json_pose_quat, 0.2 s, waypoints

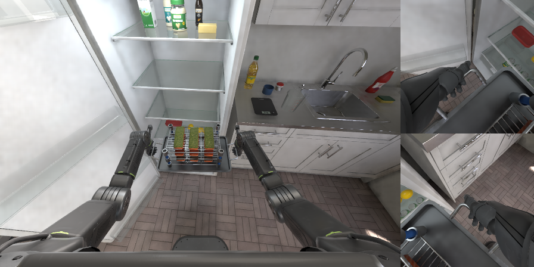R 608 -177 78, 23 65 -73, 17 -76 -62, 0, tips 53 81 67, 19 67 86, 4 60 87, -11 57 83, -26 55 73. L 610 246 77, 22 -65 -73, -18 -76 62, 0, tips 54 -81 67, 19 -67 86, 4 -59 86, -11 -57 83, -26 -56 74. Base. Head 0 49. Camera 144 0 755, 65 0 -76, 0 -100 0
{"right": {"position": [0.608, -0.177, 0.078], "rotation": [0.342, -0.929, -0.042, -0.139], "gripper": 0.000, "thumb": [0.053, 0.081, 0.067], "index": [0.019, 0.067, 0.086], "middle": [0.004, 0.060, 0.087], "ring": [-0.011, 0.057, 0.083], "little": [-0.026, 0.055, 0.073]}, "left": {"position": [0.610, 0.246, 0.077], "rotation": [0.342, 0.929, -0.048, 0.135], "gripper": 0.000, "thumb": [0.054, -0.081, 0.067], "index": [0.019, -0.067, 0.086], "middle": [0.004, -0.059, 0.086], "ring": [-0.011, -0.057, 0.083], "little": [-0.026, -0.056, 0.074]}, "base": [0.000, 0.000, 0.000], "head": [-0.001, 0.849]}

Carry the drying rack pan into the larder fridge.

{"right": {"position": [0.604, -0.178, 0.083], "rotation": [0.332, -0.932, -0.043, -0.138], "thumb": [0.052, 0.081, 0.066], "index": [0.020, 0.062, 0.084], "little": [-0.026, 0.054, 0.073]}, "left": {"position": [0.606, 0.247, 0.083], "rotation": [0.333, 0.932, -0.048, 0.134], "thumb": [0.053, -0.081, 0.067], "index": [0.020, -0.064, 0.084], "middle": [0.004, -0.059, 0.087], "little": [-0.026, -0.054, 0.073]}}
